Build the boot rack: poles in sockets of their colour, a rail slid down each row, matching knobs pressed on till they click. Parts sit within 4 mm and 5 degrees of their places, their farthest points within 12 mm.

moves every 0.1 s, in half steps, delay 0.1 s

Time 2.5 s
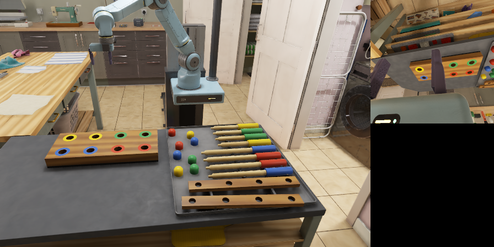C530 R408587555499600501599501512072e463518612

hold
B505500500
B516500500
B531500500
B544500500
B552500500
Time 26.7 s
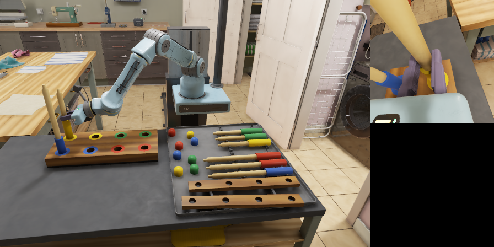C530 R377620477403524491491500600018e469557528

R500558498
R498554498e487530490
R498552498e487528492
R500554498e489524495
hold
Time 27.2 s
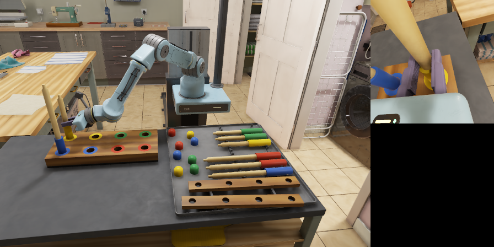C530 R377625477403522491491501600019e468562526

hold
hold
R502526498
R502506500505498491512
R502502500
hold
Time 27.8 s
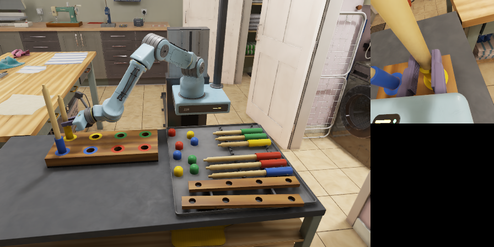C530 R377625477403524491490500600031e468560527

hold
hold
R502500500
R506498503
R527494507
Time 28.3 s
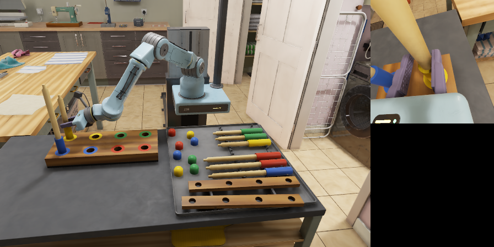C530 R377625477404526491490499600031e468559527

R551492508
R576494501501500492500
R593500493500500484500
R603502484500498480500e537458510
R605506476501498476500e533464512
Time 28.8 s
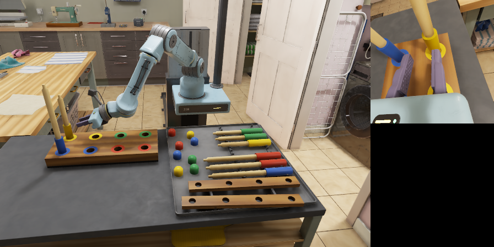C530 R399624476407535490489500599031e479549529

R604508472501500474500e529470511
R606508472501498472500
R604508474501498472500
R604508472501498474500
R606508472501498474500
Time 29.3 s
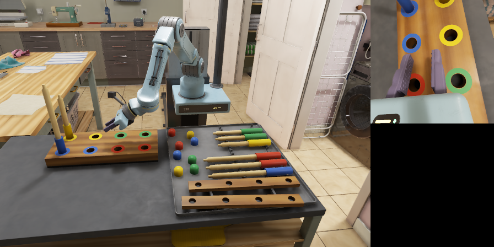C530 R427626468418556488488502599031e487542531

R606506472501498472500
R604506474501498472500
R606508474501498474500
R606506474501498474500e510500497
R606506472501498474500e507504495
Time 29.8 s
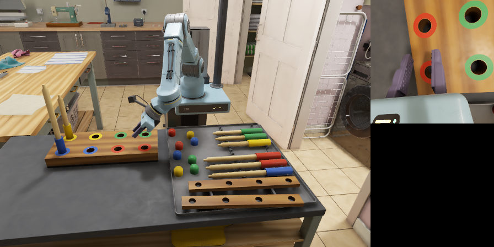C530 R456627461435575487486505599031e492540532

R604506474501500472500
R608506472501498472500
R606506474501498474500
R608508474503498474500
R608506472501498474500
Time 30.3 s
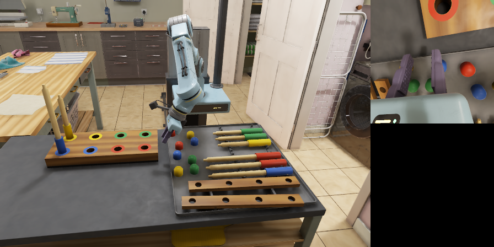C530 R485629453456589488486507599031e496543528

R606504474501498474500
R606504474501498472500
R606504472501498472500e512528479
R606506474501498474500e515532476
R608504474501498474500
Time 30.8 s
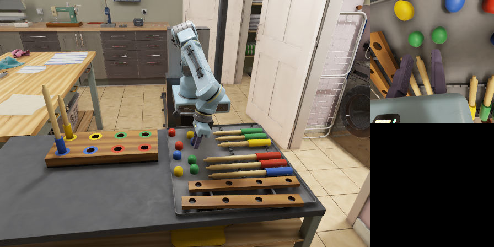C530 R514630446479597488486509599031e501549523

R608504474501498474500
R606504474501498474500
R608504472501496474500
R608502472499496472500
R608502474501498472500
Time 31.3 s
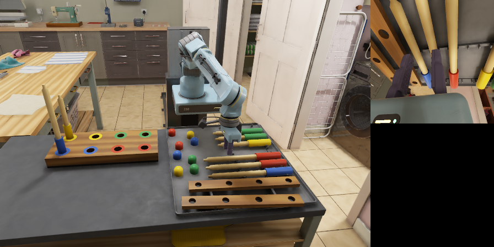C530 R544631438504599488486512598031e510560516

R606504474501498474500
R606512474501498474500
R595520477501498476500
R564534485500500484500
R531540492499500492500
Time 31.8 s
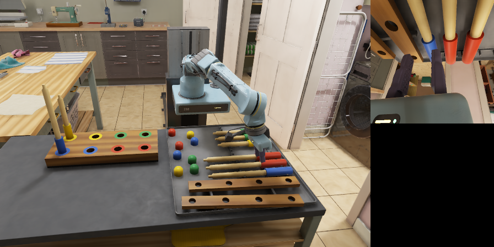C530 R569636432525596490488514598031e523576511

R506526497
hold
hold
hold
R500520500
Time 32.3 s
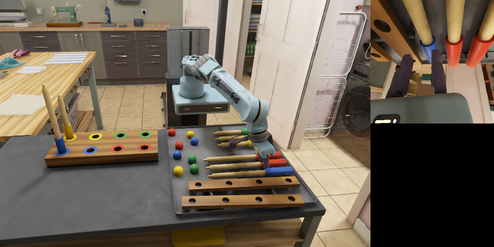C530 R570639431527596489488514598031e523578510

R502538500
R500544498
R501538494
R501534492
R501528492
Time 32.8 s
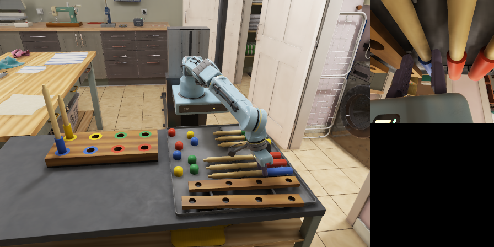C530 R570649430527596489488514598031e524585509

R500514496
hold
R500504498500500500469
hold
hold
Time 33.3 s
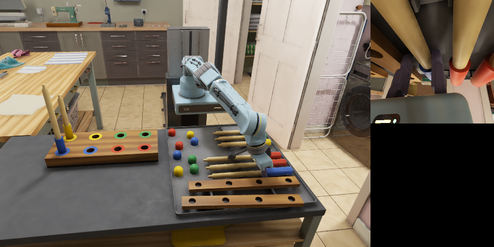C530 R570651430527596489488515598021e524586508

hold
R500504500
hold
hold
hold
R500476502
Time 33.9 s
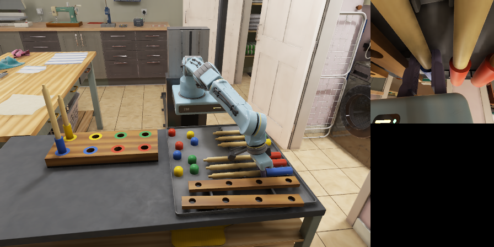C530 R570651430527596489488515598019e524586508

R494448503502500502500e491472507
R469426508499500510500
R440426511498500516500
R416440514497500524500
R400460514497500528500
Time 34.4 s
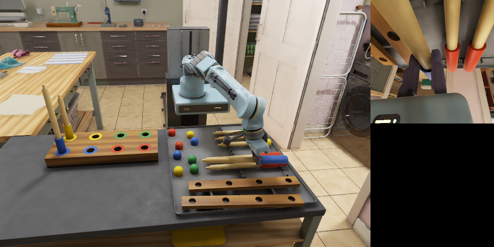C530 R559634432516598488486514598019e518571512

R391470516497498530500
R391470516497498530500
R393470516496500532500
R391468516496500532500
R391468516496500532500e471456527
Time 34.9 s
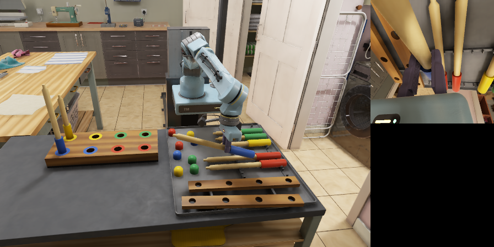C530 R529626437488598485482513597019e509555519

R392468514496500532500
R392470514497500530500
R393470516495498530500
R391472516494498532500
R391472516496500532500
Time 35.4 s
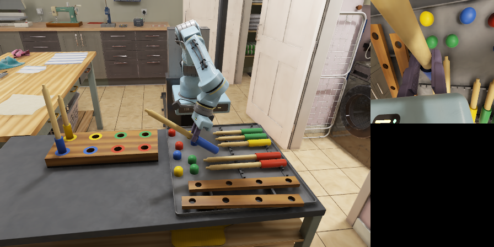C530 R500618441460590480477511597019e503545526

R391476516497500530500
R389476515497500530500
R393480516496500532500e480484516
R391480516496500532500
R389482515495498530500
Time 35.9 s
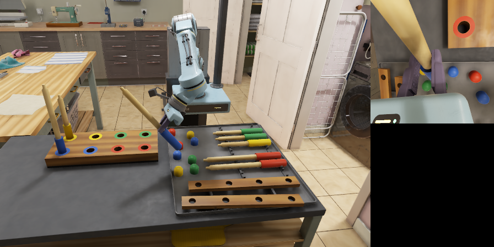C530 R470612446436574478475507596019e498539530

R391484516495498530500
R391484518496500532500
R393486516496500532500
R391484516494498532500e478506501
R391484516495498530500
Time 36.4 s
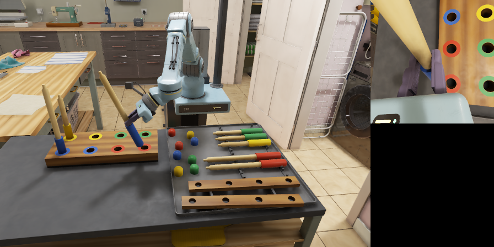C530 R440608450418552474472503596019e493539532

R391484518497500530500
R395486516497500530500
R394496512497500530500
R400510509497498526500e464536482
R427526502498498516500
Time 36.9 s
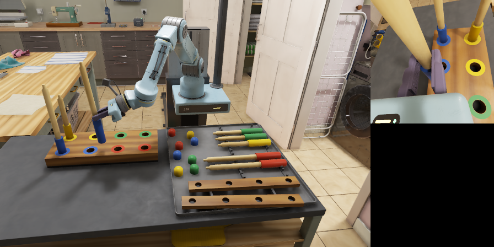C530 R412606454408528473471498596019e486545529

R456534497
R484524496
hold
hold
hold
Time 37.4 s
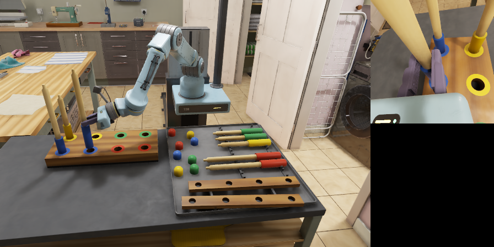C530 R406611454407526472471498596019e483550527

R500512500498500500500
R500522500
R500524500
R500518500
R500520500
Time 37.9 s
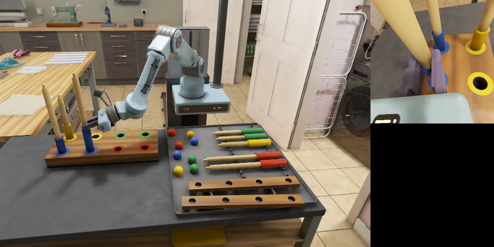C530 R406616454408526472471499596019e483552525

R500526498
R500540498
R500552498
R500564498
R500568498
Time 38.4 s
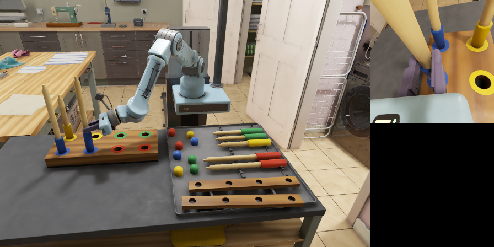C530 R406621454407524472471501596019e483556523

R500564498504500496500
R500560498
R500548498
R500548498
hold
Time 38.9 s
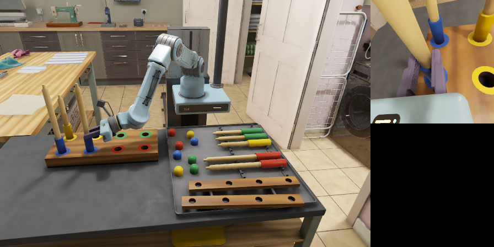C530 R406625454407522472471501596019e483560521

hold
R502522500e490500503
R502504500507500493512e491486511
R502500500
hold
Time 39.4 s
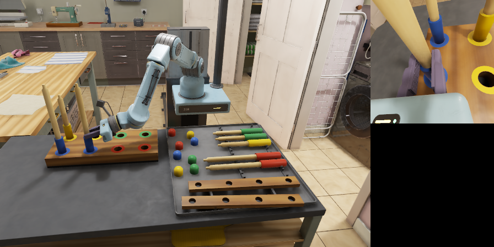C530 R406625454407524472471499596026e482558522

R502500500
R502500500500500498500
R500498502
R504496504
R525494513
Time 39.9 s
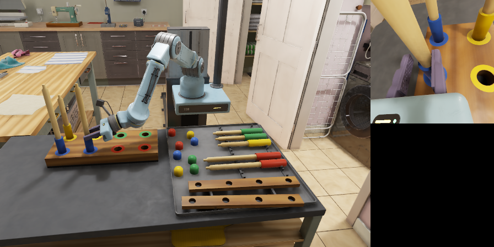C530 R406624455407526473471499596031e482557523

R552494518500500498500
R580496521501500490500
R600500524504502480500
R610504521507504473500
R613510517508504467500e523456527
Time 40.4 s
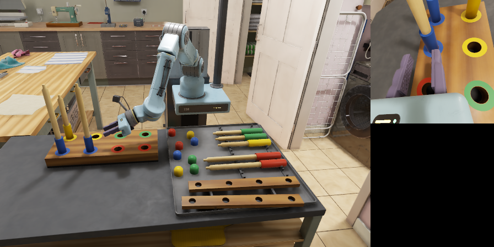C530 R429624460411538474472500596031e492546527

R613512515508504465500e515460528
R615510515508504465500e515466526
R617510516506504464500
R615510515506504462500
R615510515508504463500
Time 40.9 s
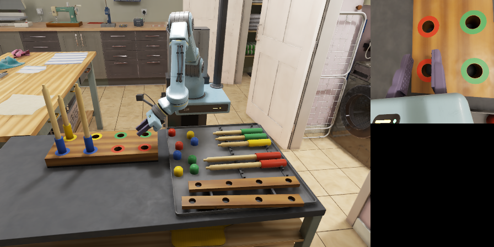C530 R460626464428566480475503597031e497537533

R613508513508504465500
R617508514508502465500
R617508516508504465500e499492508
R615508515508504465500e496496504
R615508515508504465500e498498500
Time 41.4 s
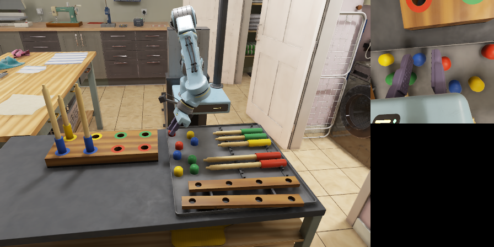C530 R491628468452587487479503598031e498534536

R619508516508504465500
R619508514508504463500
R617506514506502462500
R615504515506502464500
R617504516508504465500
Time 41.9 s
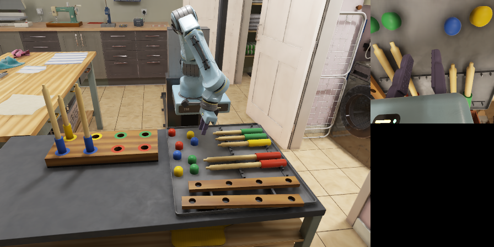C530 R523630472482598493483503598031e500534535

R617506514508504465500
R617506514508504465500e497526477
R615504515508504465500e495530475
R613510515508504465500
R605520512506502466500
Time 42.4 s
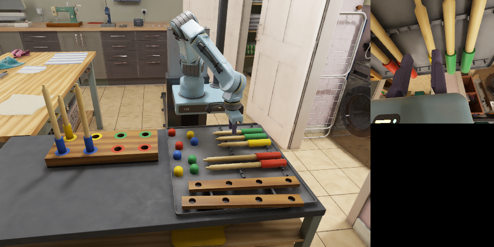C530 R554632477514599501487501599031e500541529

R572534508505502478500
R536542502501502488500
R512530499
R502512500500500498500
R500500500
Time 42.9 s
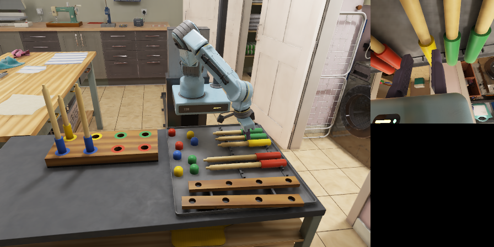C530 R565639478525597503487501599031e501548524

hold
hold
hold
R500520500
R500538502
R500546500
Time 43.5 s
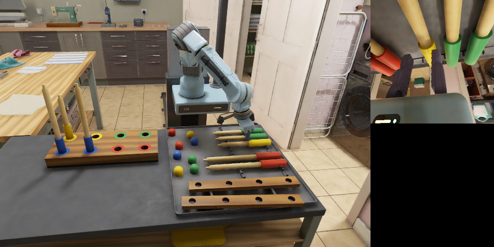C530 R565643478525597503487501599031e502550523

R500540498
R500534496
R500530496
R498518496
hold
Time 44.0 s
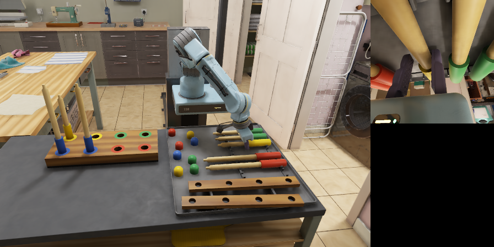C530 R565651477525597503487500599031e503555519

hold
R500500500500500500469
hold
hold
hold
hold
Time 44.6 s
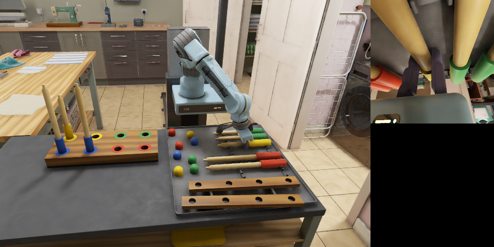C530 R565651477525597503487501599019e503555519

hold
hold
hold
R500472502
R494446501500500502500
R472428501499500508500
